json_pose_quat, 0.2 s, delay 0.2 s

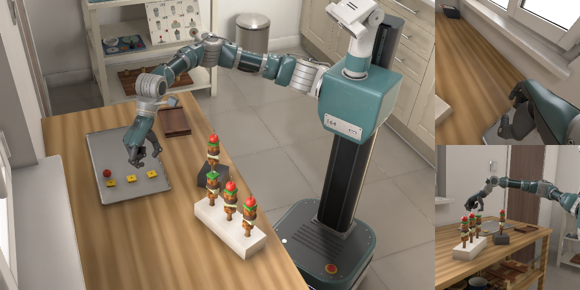R 642 -330 901, -4 29 -96, 100 -1 -4, 21, tips 16 22 107, 17 72 108, 6 44 74, -10 40 66, -21 39 59. Base. Camera 1335 469 1820, -61 -48 -63, -63 78 2
{"arm": {"position": [0.642, -0.330, 0.901], "rotation": [0.120, -0.706, -0.692, -0.090], "gripper": 0.021, "thumb": [0.016, 0.022, 0.107], "index": [0.017, 0.072, 0.108], "middle": [0.006, 0.044, 0.074], "ring": [-0.010, 0.040, 0.066], "little": [-0.021, 0.039, 0.059]}, "base": [0.000, 0.000, 0.000]}

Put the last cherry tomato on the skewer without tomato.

{"arm": {"position": [0.651, -0.420, 0.854], "rotation": [0.122, -0.730, -0.663, -0.110], "index": [0.016, 0.072, 0.108], "middle": [0.006, 0.044, 0.073]}}
